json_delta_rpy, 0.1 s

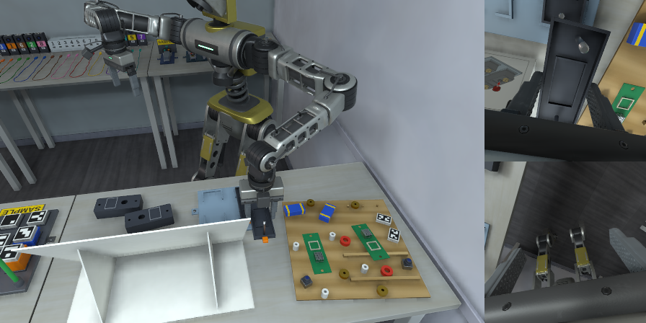R 391 -99 310, 0 0 -100, 0 -100 0, 110. L 385 476 97, 1 0 -100, -75 66 0, 58. Base. Camera 846 843 772, -57 -53 -63, -67 74 -2

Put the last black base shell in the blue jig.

{"left": {"position": {"x": -1.7, "y": -28.4, "z": 2.2}, "grip": 0.41}}
